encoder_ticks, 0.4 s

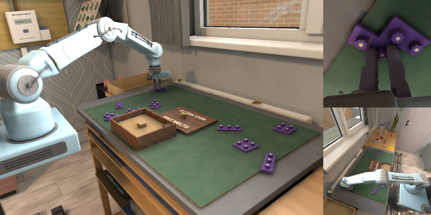R joints -23 68 -9 55 -8 68 -57, 708 222 26, 0 0 -100, 78 -62 0, 12. Torso joints 509. Base. Camera 17 -918 431, 49 79 -37, 83 -55 -8
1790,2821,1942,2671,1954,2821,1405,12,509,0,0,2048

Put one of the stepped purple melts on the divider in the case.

1790,2770,1927,2736,1970,2810,1424,9,509,0,0,2048
